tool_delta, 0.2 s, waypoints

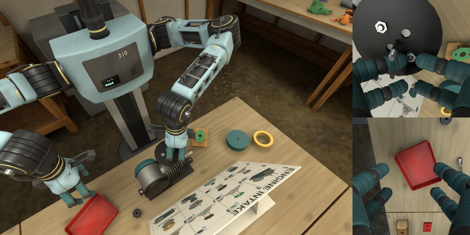R -309 507 151, 1 100 0, 55 0 -84, 54, tips 18 -35 131, 19 35 131, -19 34 131, -19 -35 131. L -28 541 277, 0 100 0, 16 0 99, 8, tips 19 12 109, 19 -12 109, -19 -11 109, -19 11 109. Base. Camera 723, -5 79 61, 100 7 0

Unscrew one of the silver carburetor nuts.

R500500500500500500501t500500500i500500500m500500500r500500500 L501493501501500541501t500500500i500499500m500500500r500500500 B500500500
